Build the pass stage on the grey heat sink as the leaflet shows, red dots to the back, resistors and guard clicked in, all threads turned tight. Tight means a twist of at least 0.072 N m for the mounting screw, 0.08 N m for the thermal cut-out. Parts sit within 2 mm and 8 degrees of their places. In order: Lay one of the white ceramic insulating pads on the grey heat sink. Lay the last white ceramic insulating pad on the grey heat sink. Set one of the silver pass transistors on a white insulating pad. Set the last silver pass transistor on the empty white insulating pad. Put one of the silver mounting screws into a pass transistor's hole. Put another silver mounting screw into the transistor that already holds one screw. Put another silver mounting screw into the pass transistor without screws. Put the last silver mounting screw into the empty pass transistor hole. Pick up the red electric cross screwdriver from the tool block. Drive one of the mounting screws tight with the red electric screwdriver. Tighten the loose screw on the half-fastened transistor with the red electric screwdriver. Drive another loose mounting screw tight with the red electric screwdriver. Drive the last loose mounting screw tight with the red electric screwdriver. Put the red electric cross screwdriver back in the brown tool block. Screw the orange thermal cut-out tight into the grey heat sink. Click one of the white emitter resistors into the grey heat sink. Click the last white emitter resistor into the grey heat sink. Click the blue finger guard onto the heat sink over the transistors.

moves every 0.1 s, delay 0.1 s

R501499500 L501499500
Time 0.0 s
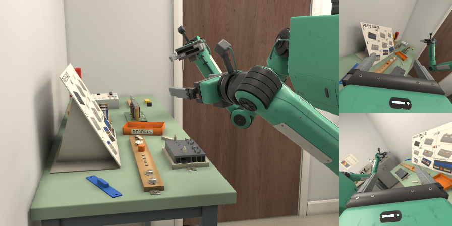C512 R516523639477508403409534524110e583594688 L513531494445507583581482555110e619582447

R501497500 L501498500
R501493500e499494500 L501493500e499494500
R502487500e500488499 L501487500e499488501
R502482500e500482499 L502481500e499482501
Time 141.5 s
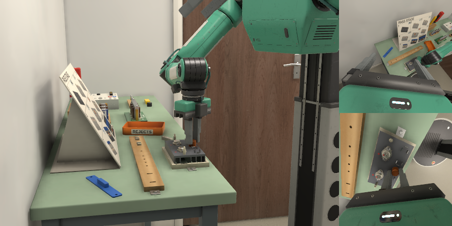C512 R517583542499600499573501568020e507540635 L513491474432564534545500589110e627508455

hold
hold
R501499502500499500510
hold
hold
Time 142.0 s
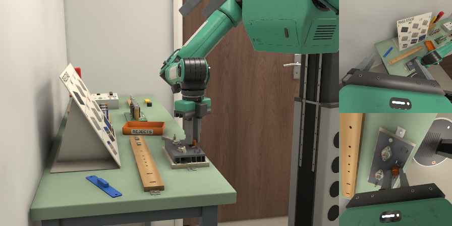C512 R517583542499600499574501568030e507540635 L513491474432564534545500589110e627508455

hold
R500499500500497500500
R501500501501479500500
R501501502501460500500
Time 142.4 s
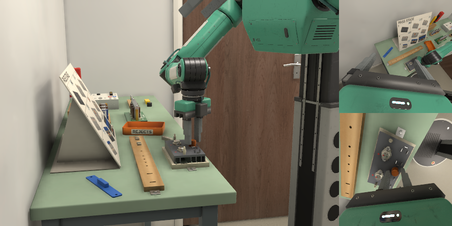C512 R517583543499600500572501569030e506540635 L512491474432564534545500589110e627508455

R501501502500450500500
R500500501499448499500
R500499501499448499500
R501499501500448500500
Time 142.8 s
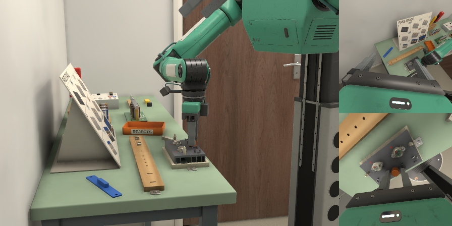C512 R517583543499600500514500599030e500533634 L512491474432564534545500589110e627508455

R501499501500447500500
R501499501500448500500
R500498502499448500500
R500498502499448499500
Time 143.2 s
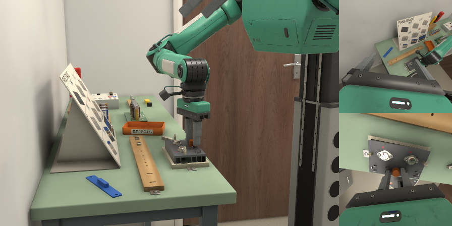C512 R518583542499600500441500581030e494524633 L513491474432564534545500589110e627508455

R500499501500448499500
R500499501500448500500
R501499501499447500500
R501499501499448500500
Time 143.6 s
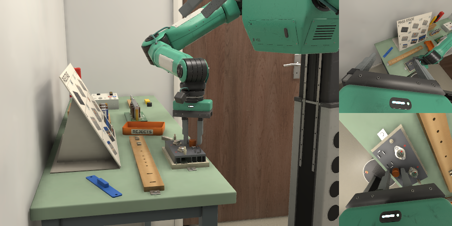C512 R518583543500600500401500517030e490517631 L512491474432565534545500589110e627508455

R500498501500448500500
R500498501500448500500
R500499501500448500500
R501499501500448500500
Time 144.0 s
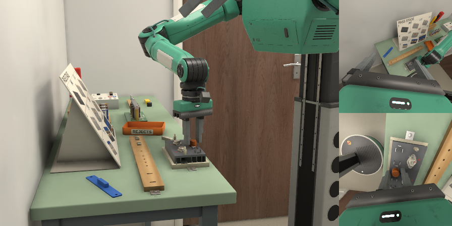C512 R518583543500600500423500436030e486508628 L512491474432564534545500589110e627508455

R500499501500447500500
R501499501500447499500
R500499501500448500500
R501499501499448500500
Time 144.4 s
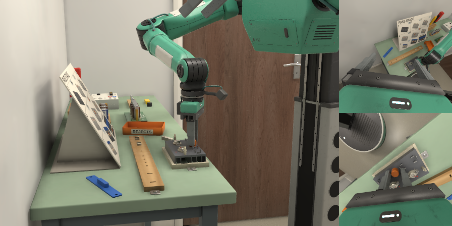C512 R518583543500600500481500402030e485504626 L513491474432564534545500589110e627508455

R500498501499448500500
R500499502500448500500
R500498501500448500500
R501499501500448500500
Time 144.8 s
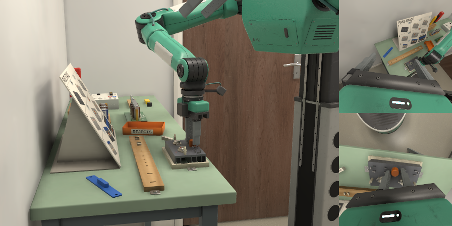C512 R518583543500600500554500416030e484498624 L512491474432564534545500589110e627508455

R501499501500447500500
R501499502500450500500
R500499501500467500500
hold
